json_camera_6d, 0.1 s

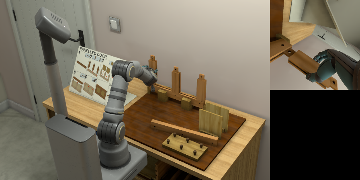R 97 -115 2179, 58 -20 79, -80 -30 51, 37, tips 12 14 104, 20 63 105, 5 63 106. Base. Camera 1269, -6 -84 -54
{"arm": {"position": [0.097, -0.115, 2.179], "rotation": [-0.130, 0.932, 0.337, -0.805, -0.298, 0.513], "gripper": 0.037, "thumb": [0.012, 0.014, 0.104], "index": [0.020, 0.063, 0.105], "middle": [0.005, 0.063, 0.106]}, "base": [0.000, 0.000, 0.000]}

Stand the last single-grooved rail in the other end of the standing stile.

{"arm": {"position": [0.102, -0.123, 2.168], "rotation": [-0.164, 0.920, 0.356, -0.806, -0.333, 0.489], "gripper": 0.022, "thumb": [0.015, 0.040, 0.098], "index": [0.018, 0.048, 0.102], "middle": [0.005, 0.050, 0.101]}, "base": [0.000, 0.000, 0.000]}
